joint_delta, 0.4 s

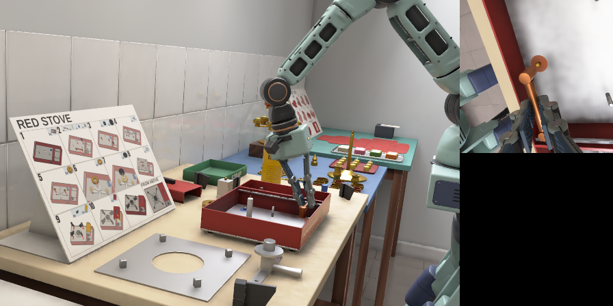R joints -18 38 8 106 -5 57 -64, 375 159 899, -34 -14 -93, 94 1 -34, 11. Torso joints 385. Base. Camera 110 1331 1236, 37 -91 -19, -92 -39 8

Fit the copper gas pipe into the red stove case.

R499524498498496478503489 B500500500
